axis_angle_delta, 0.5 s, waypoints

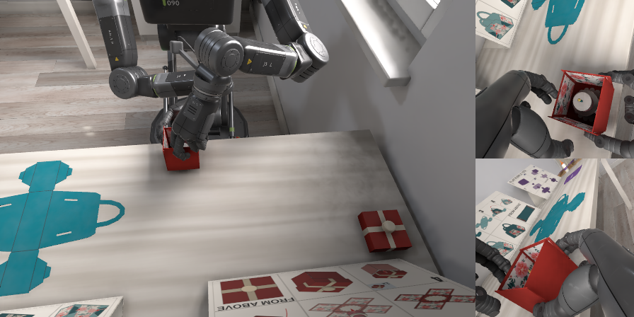R 519 -11 42, 98 0 -18, 0 -100 0, 78, tips 15 1 125, 24 94 125, 6 94 125, -10 41 63, -21 40 56. L 563 26 91, -12 12 -99, -73 66 17, 63, tips 15 -8 124, 24 -86 125, 6 -86 125, -10 -40 66, -22 -39 59. Base. Camera 979 68 638, -55 8 -83, 7 100 6

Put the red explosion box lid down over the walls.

right position: 0.1 0.0 0.0; gripper: 6.2; thumb: 0.0 1.1 0.0; index: 0.0 -0.6 0.0; middle: 0.0 -0.5 0.0; ring: 0.0 0.0 -0.5; little: 0.0 0.1 -0.4
left position: 2.1 3.8 4.0; rotation: 0.15 -0.26 0.95 2.0; gripper: 6.2; thumb: 0.0 0.0 0.0; index: 0.0 0.1 0.0; middle: 0.0 0.0 0.0; ring: 0.0 0.0 0.0; little: 0.0 0.0 0.0
